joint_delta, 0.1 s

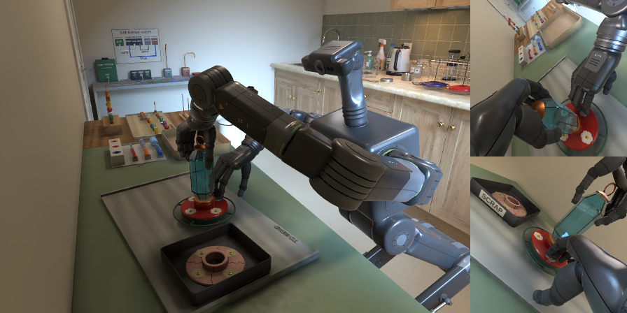R joints 123 38 -92 136 -130 74 -96, 465 -23 896, 30 14 -94, 86 40 33, 68, tips 15 5 125, 21 88 126, 4 88 126, -12 89 122, -27 89 109. L joints 126 24 -79 75 120 -79 -24, 545 13 1022, 1 0 -100, -14 99 0, 51, tips 15 -15 124, 22 -81 125, 4 -81 126, -13 -76 122, -27 -76 109. Torso joints 121. Base. Camera 713 766 1332, -29 -88 -37, -95 32 -2

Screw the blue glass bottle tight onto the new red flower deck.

R500500500499503500499499t500500500i500501500m500499501r500500500l500502499 L500500501498501497498502t500501500i500498500m500498500r500498500l500498500 B500500500
